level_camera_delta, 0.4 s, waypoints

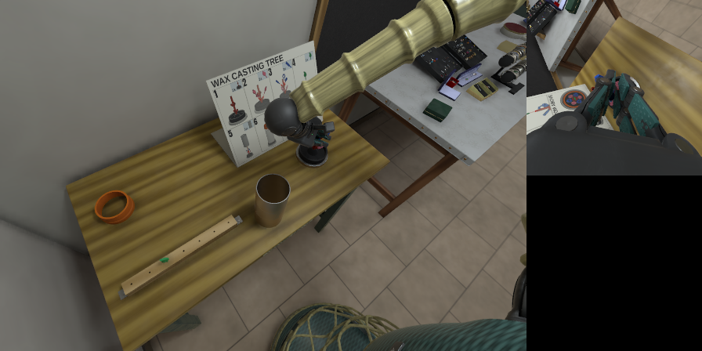R 208 552 483, 61 71 36, -31 63 -72, 9. Base. Camera 707, 5 85 53, 100 -6 0

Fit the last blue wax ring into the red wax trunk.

R504513507499500501497 B500500500
